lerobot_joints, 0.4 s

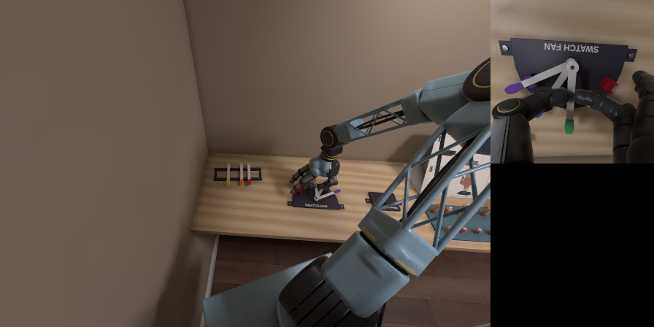R joints 74 48 47 119 -51 42 -60, 492 -311 50, -6 8 -99, 38 92 5, 4, tips 0 -16 158, 30 101 174, 0 11 161, -30 101 173. Torso joints 479. Camera 15 177 869, 64 -22 -74, -32 -95 0
{"j1.pos": 74.0, "j2.pos": 48.4, "j3.pos": 46.6, "j4.pos": 119.4, "j5.pos": -50.9, "j6.pos": 41.8, "j7.pos": -60.3, "grip.pos": 3, "thumb_x.pos": 0.0, "thumb_y.pos": -16.2, "thumb_z.pos": 158.3, "index_x.pos": 30.3, "index_y.pos": 100.5, "index_z.pos": 173.6, "middle_x.pos": 0.0, "middle_y.pos": 11.5, "middle_z.pos": 160.6, "ring_x.pos": -30.3, "ring_y.pos": 100.6, "ring_z.pos": 173.4, "t1.pos": 478.7}

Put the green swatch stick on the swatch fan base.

{"j1.pos": 73.1, "j2.pos": 49.2, "j3.pos": 45.4, "j4.pos": 119.4, "j5.pos": -51.9, "j6.pos": 40.8, "j7.pos": -59.6, "grip.pos": 0, "thumb_x.pos": 0.0, "thumb_y.pos": -12.7, "thumb_z.pos": 156.3, "index_x.pos": 30.3, "index_y.pos": 100.2, "index_z.pos": 173.7, "middle_x.pos": 0.0, "middle_y.pos": 6.8, "middle_z.pos": 158.0, "ring_x.pos": -30.3, "ring_y.pos": 101.2, "ring_z.pos": 173.3, "t1.pos": 478.7}
